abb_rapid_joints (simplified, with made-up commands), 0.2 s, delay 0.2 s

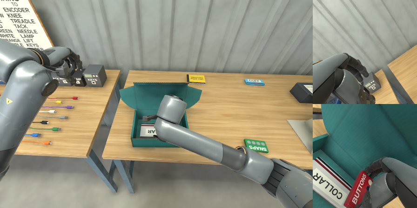R joints 33 32 -54 116 7 -96 62, 531 -63 117, 3 -17 -99, 100 -1 3, 86, tips 16 -6 124, 28 96 125, 6 97 125, -17 92 121. L joints 17 47 0 134 29 -83 34, 566 286 336, 38 0 -93, -93 0 -38, 42, tips 16 -18 123, 26 -76 125, 6 -76 125, -15 -76 121. Torso joints 651. Base. Head 0 46. Camera 131 1 627, 69 0 -72, 0 -100 0
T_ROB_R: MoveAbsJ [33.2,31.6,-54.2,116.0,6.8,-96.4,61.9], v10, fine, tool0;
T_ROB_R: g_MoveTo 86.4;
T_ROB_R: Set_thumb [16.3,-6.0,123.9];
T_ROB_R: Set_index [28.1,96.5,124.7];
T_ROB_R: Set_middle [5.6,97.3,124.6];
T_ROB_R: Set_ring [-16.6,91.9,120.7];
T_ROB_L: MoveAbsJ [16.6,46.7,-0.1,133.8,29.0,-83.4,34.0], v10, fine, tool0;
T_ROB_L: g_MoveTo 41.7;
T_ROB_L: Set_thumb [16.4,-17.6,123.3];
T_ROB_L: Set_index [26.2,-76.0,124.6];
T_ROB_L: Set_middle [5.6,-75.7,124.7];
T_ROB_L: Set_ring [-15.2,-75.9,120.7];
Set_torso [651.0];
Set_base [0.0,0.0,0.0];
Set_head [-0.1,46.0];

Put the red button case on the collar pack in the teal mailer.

T_ROB_R: MoveAbsJ [30.3,30.9,-58.1,108.8,2.1,-88.1,64.2], v150, fine, tool0;
T_ROB_R: g_MoveTo 71.2;
T_ROB_R: Set_thumb [17.9,12.4,127.0];
T_ROB_R: Set_index [27.2,83.7,125.9];
T_ROB_R: Set_middle [5.6,91.2,124.5];
T_ROB_R: Set_ring [-16.8,91.2,120.8];
T_ROB_L: MoveAbsJ [16.7,46.7,-0.1,133.8,29.0,-83.5,34.0], v10, fine, tool0;
T_ROB_L: g_MoveTo 42.0;
T_ROB_L: Set_thumb [16.5,-17.7,123.3];
T_ROB_L: Set_index [25.7,-76.2,124.4];
T_ROB_L: Set_ring [-15.3,-75.8,120.7];
